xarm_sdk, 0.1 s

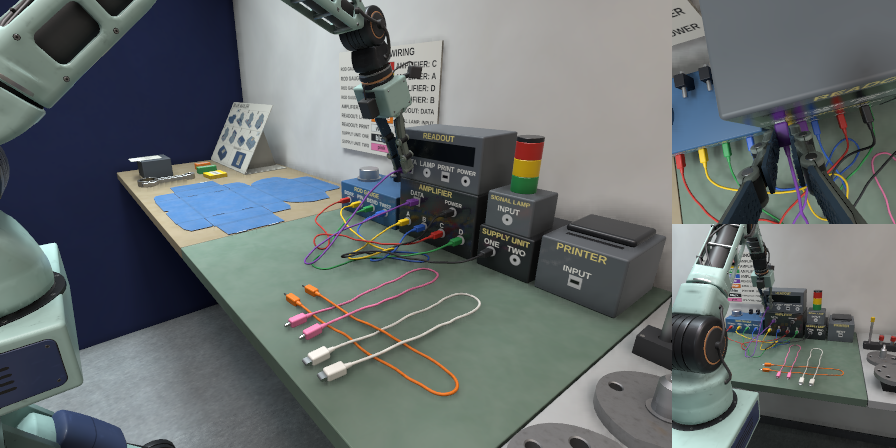R 739 75 182, 39 0 -92, 0 -100 0, 15. Base. Camera 131 -537 355, 54 77 -35, 81 -58 -3
arm.set_servo_cartesian([739.3, 74.7, 181.8, -179.7, -23.3, -0.2])
arm.set_gripper_position(91)
base.move(0.0, 0.0, 0.0)

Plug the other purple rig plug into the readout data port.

arm.set_servo_cartesian([750.0, 74.2, 181.8, -179.6, -24.0, -0.2])
arm.set_gripper_position(0)
base.move(0.1, 0.0, 0.0)
